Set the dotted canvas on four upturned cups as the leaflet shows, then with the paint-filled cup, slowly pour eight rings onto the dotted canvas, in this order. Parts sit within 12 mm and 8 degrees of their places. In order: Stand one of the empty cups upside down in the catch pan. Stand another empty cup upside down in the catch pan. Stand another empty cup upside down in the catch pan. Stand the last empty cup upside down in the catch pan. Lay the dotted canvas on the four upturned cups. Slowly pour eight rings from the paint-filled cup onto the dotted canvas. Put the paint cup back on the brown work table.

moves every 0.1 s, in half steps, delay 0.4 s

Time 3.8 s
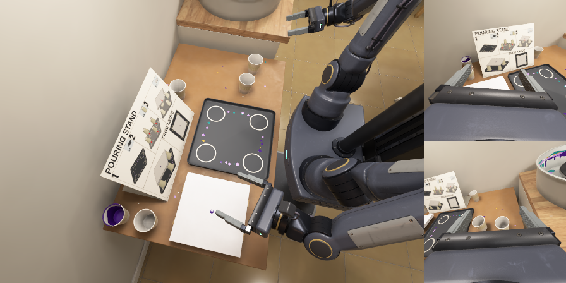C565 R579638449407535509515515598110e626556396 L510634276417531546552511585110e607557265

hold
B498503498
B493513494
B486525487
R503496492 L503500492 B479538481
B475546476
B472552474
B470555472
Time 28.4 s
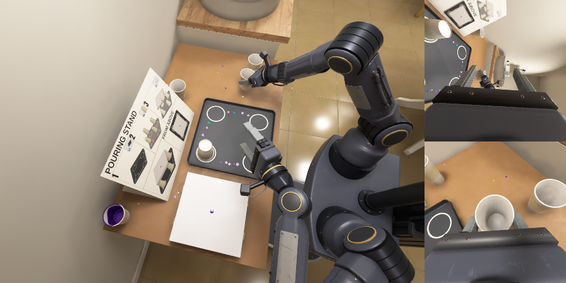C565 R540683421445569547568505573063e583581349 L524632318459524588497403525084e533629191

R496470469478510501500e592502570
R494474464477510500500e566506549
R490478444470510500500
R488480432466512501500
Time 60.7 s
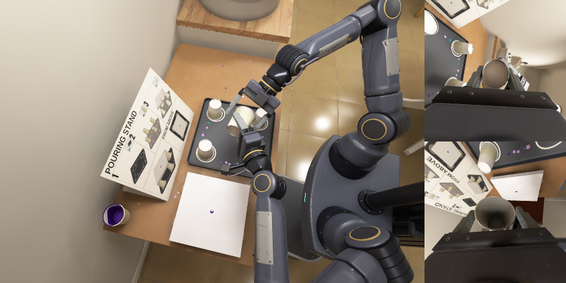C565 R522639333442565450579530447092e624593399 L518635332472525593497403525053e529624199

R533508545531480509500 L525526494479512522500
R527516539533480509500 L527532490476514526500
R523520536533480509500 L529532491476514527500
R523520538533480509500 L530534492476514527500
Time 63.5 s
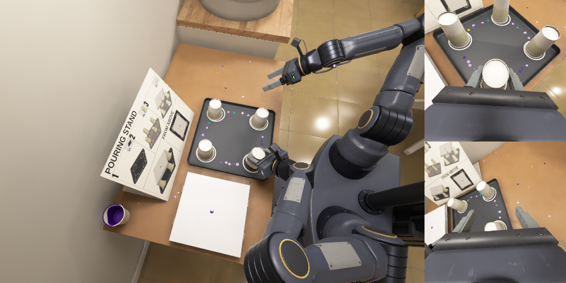C565 R555657390427568507536529589092e673606401 L543684323459570559582500557053e528600237

R515510522523486508500
R511506517515490505500
R506502506509494503500
hold
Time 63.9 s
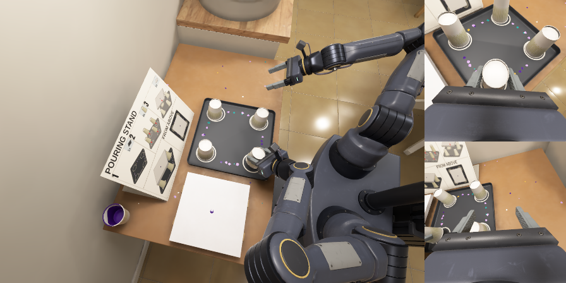C565 R559660397422561512522509597092e681612400 L543684324459570559582500557053e528600237

hold
R501498498
hold
hold
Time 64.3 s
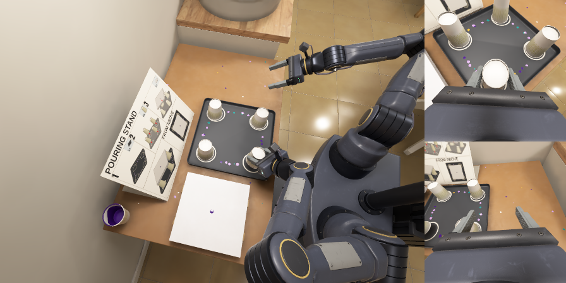C565 R561662400419557512515500599092e686616398 L543684324459570559582500557053e528600237

hold
hold
R499498496
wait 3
L501508498
L501516498
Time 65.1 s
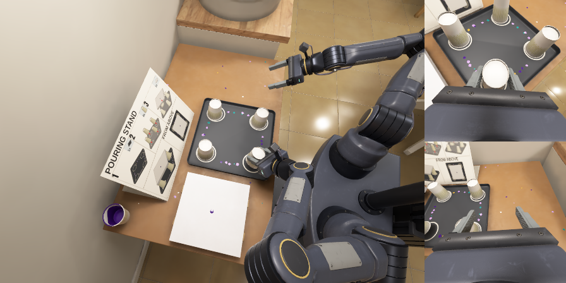C565 R561662400419557512515500599092e686616399 L543684324459570559582500557053e528600237

L501524498
L501528498
L501528496
L501520496
L501510498
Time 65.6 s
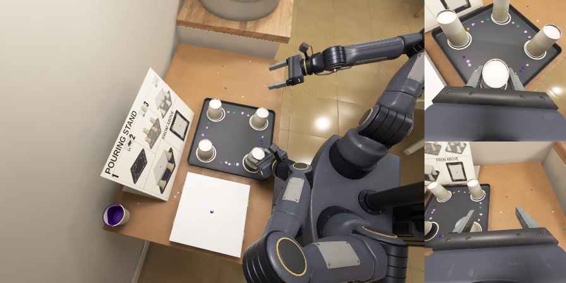C565 R561662400419557512515500599092e685616399 L543686324459570559582500557053e527602237

L501504498
hold
hold
L503498499500500500539
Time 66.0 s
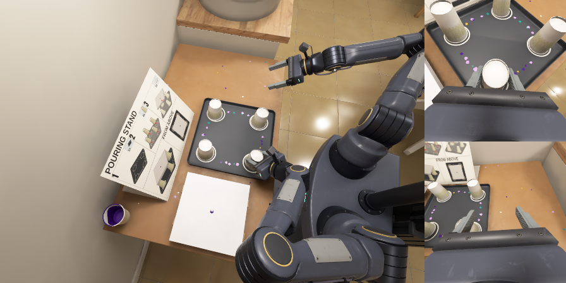C565 R561662400419557512515500599092e685616399 L543692323459570559582500557053e524607239

hold
L501498498
hold
hold
hold
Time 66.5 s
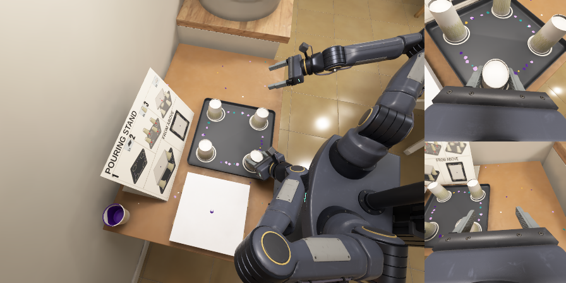C565 R561662400419557512515500599092e685616399 L543692324459570559582500557053e524608240

hold
hold
L501498496
R497498490503498497500 L505488491
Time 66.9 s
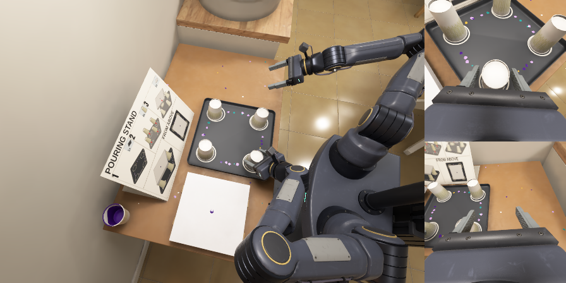C565 R561662400419557512515500599092e685616399 L542692324459570559582500557078e524608239

R490496480506494494500 L509476486
R479494459511488487500 L517454474
R467494442513482481500e436458520 L524432462
R461492429516476478500e417450520 L520416450500496500500
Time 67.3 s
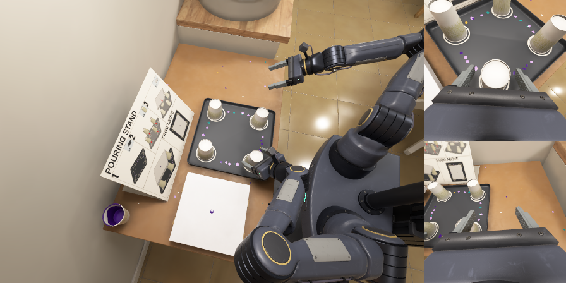C565 R561662400419557512515500599092e685616399 L543692323459570559582500557092e524608239

R458490426519476477500e406444514 L503416442499494502500
R457490423521476476500e397444508 L467436437501488503500
R457490423521474476500e392452505 L430460435503482503500
R456492421519472477500e394462501 L407476438503480503500
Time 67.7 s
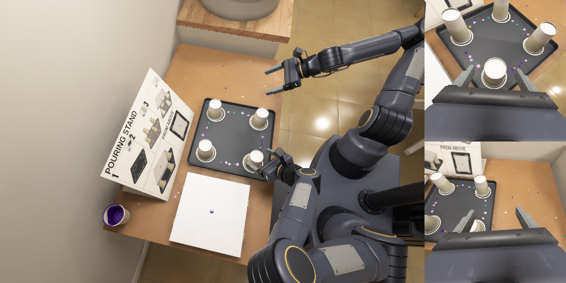C565 R555661391424565509504491600092e677610401 L546681317459570559582500557092e529598234

R455490418520470479500e391470498 L401480438502480505500
R455492412520468486500e394482494 L403484438502478505500
R456492408519466494500e401492493 L401482438502478505500
R460494410518466504500e417504496 L402482440503478503500
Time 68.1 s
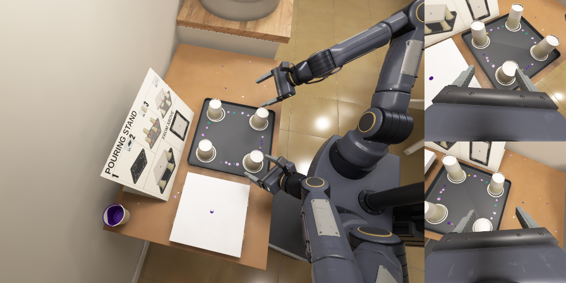C565 R546660376435576507484478596092e657599403 L537669305452568555576501565092e545582217

R463494413515464512500 L403482438503478503500
R467496418511466517500 L405482439502478505500
R470498422508466520500 L403482438502478505500
R473498425507466524500e456528504 L404482441502478505500
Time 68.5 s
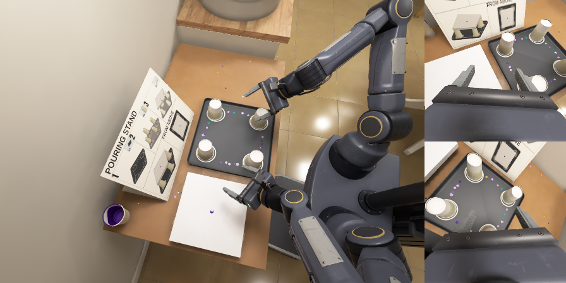C565 R536659358440580503460467586092e635595402 L516666292442566548565502576092e555578205

R475498426507468524500e453536507 L404482441501478504500
R476498424507466524500e450538504 L402482442502478505500
R475498426507466524500e449538499 L401484444502478505500
R477498426507468524500e449540499 L401486450503478503500
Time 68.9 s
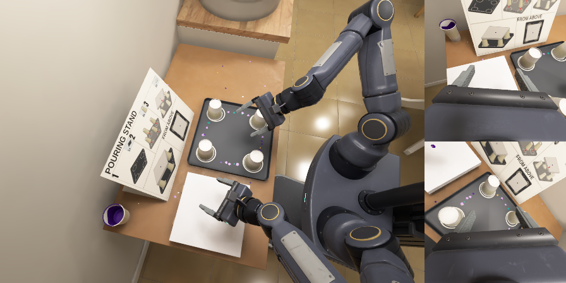C565 R529658341431572494446455571092e622597401 L496663280434564540552501585092e560576201

R478498424507468524500e446544496 L396484457503480503500
R483500422507468524500e446546492 L394484465501482504500
R489502418508468524500e445548489 L394484471501482504500
R499506413512472526500e435556481 L395486480501482503500
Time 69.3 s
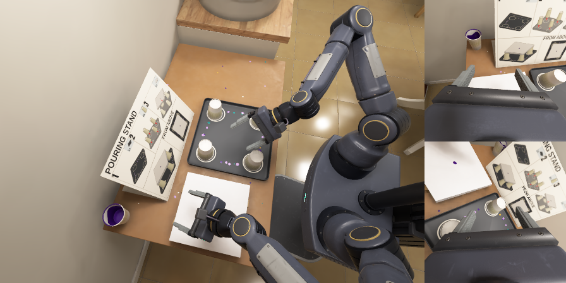C565 R524658325423561479439441554092e612604402 L475660268427561529538501592092e558578200

R507510407513476528500 L395486486503484503500
R521516404515480529500 L400488495501486504500e445548525
R533520399517482531500 L413490499501488504500
R543524394518486532500 L435492503501492503500
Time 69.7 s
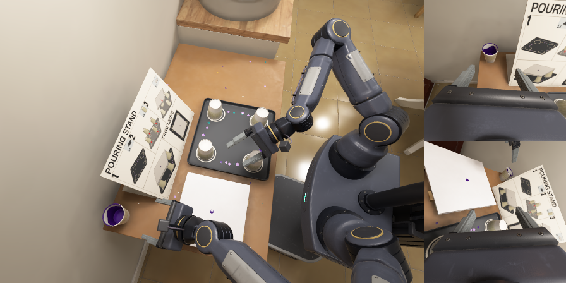C565 R520658309420549465440428536092e600613400 L452657261422559520525501597092e550582203

R548530400518490532500 L461494503501494503500
R550540412522490529500 L484496503
R546554423524488528500e437556408
R534566444524484523500 L504496501500500500500
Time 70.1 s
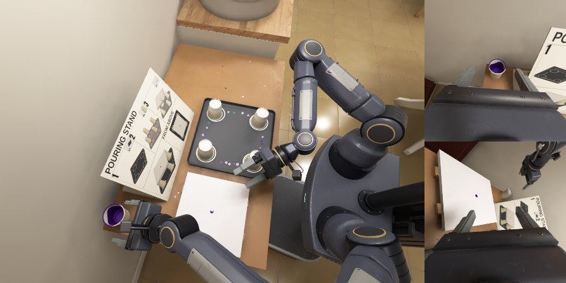C565 R525663288417536458453413519092e584626391 L432655259419558513516500599092e540591209

R520572467521484518500
R512558485518486510500 L503496503
R506538496513490505500
R502518501
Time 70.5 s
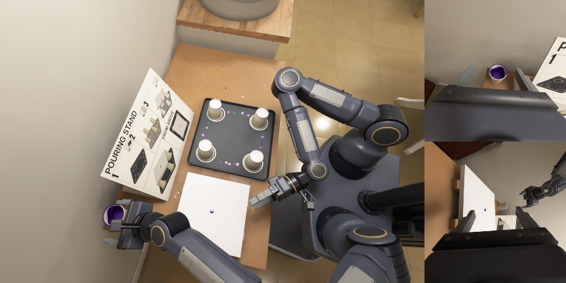C565 R534672270414525456472404501092e567637371 L428655259419557512514500599092e537594211

hold
hold
hold
hold
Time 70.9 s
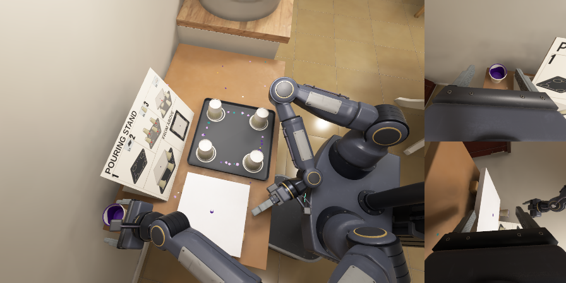C565 R536683267416525451479403487092e564642366 L428655260419557512514500599092e537594211

hold
R503498503 L503496503
hold
R503498503
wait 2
R501510498499500502500
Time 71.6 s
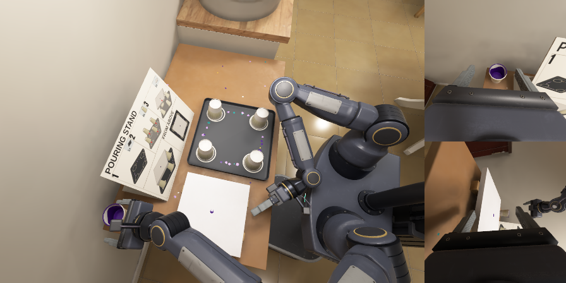C565 R536684267416525451479403487092e564642366 L428655260419557512514500599092e537594211

R498520495
R493530491
R492522493
R497510497500498500500
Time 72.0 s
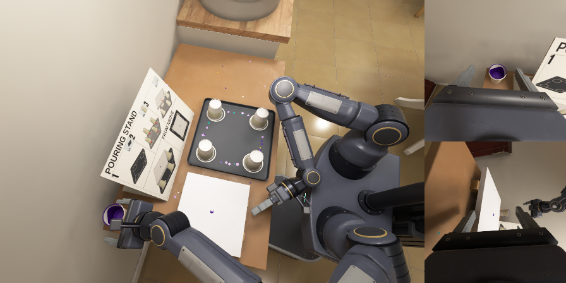C565 R536684267416525451479403487092e564642366 L428655260419557512514500599092e537594211

hold
hold
hold
R497508497501500496500
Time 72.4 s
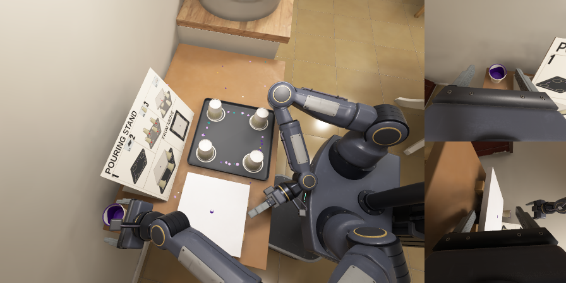C565 R534689266416524451479403488092e564646364 L428655260419557512514500599092e537594211

R490514492502500494500
R487512489
R486504491501500498500
R481500487
R474498484
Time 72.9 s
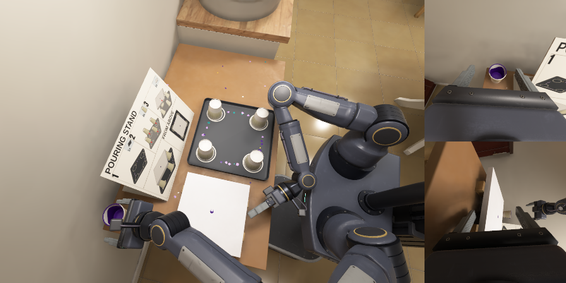C565 R534689265417525450478403487092e564646364 L428655260419557512514500599092e537594211

R472500484
R474498484
R477498486
R484498490
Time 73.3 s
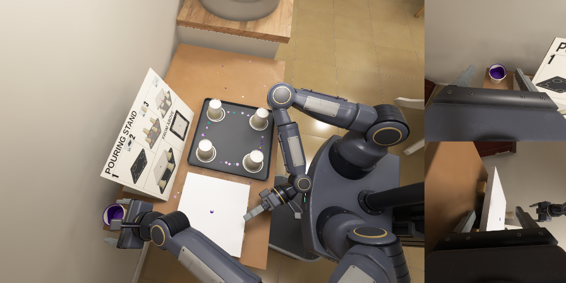C565 R530691263417527450476404486092e563646362 L428655260419557512514500599092e537594211

R493500495
hold
hold
hold
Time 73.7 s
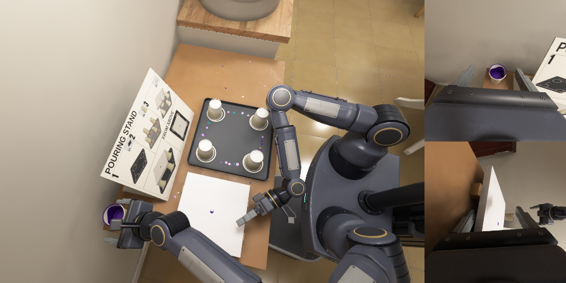C565 R524691259418527450476404486092e562645359 L428655260419557512514500599092e537594211

R504496501497500501460
R506496502495500502460
R507494505492502506460
R507492505488502509500
R509490505486502510460
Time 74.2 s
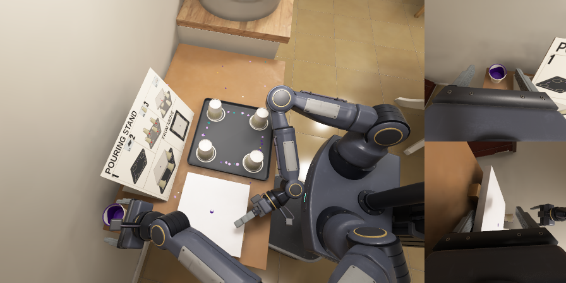C565 R523691259417527451476404486092e561645359 L428655260419557512514500599092e537594211

R511490506486500510460
R509490505487500508460
R505490504492500506460
R505484504495500509467
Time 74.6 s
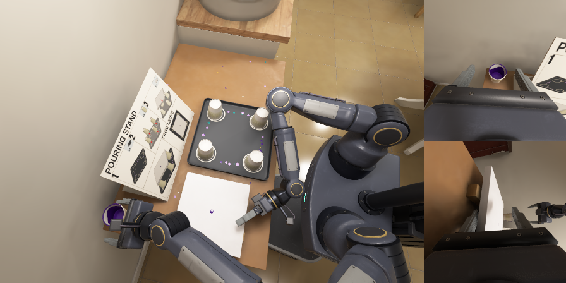C565 R523690259416522450480402492067e562648360 L428655260419557512514500599092e537594211

R506470502497500514500
R507452505502500520500
R507432511503500522500
R513414528503500516500
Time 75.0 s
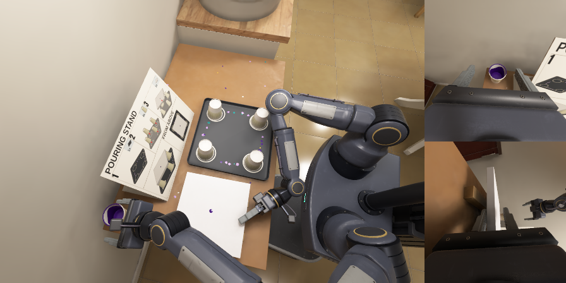C565 R525689260415513449485401501028e564654362 L428655260419557512514500599092e537594211

R521404548501500509500
R537420570501500504504
R549448585
R555474596
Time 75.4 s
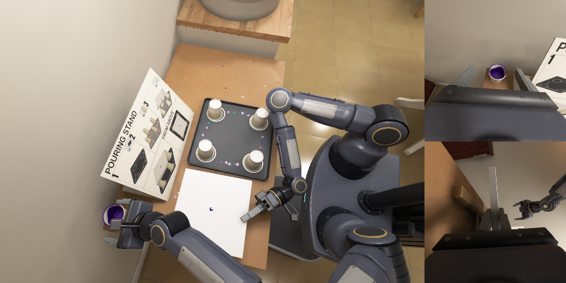C565 R526680261414503448496400501017e564651363 L428655260419557512514500599092e537594211

R556490600
R551498607499502502500
R544498611 L504498501
R537498613 L503506503
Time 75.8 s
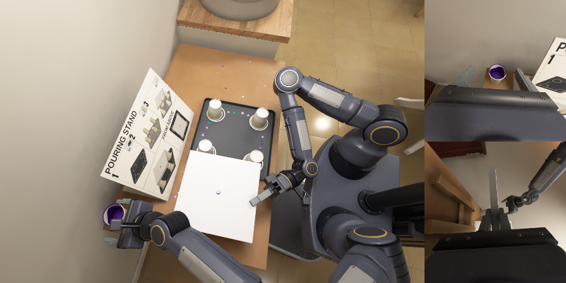C565 R532665274414501448499400500017e570638377 L428655260419557512514500599092e537594211

R530498614 L501518504
R520498617 L497536508
R514500617 L495548509
R510510616 L495556509
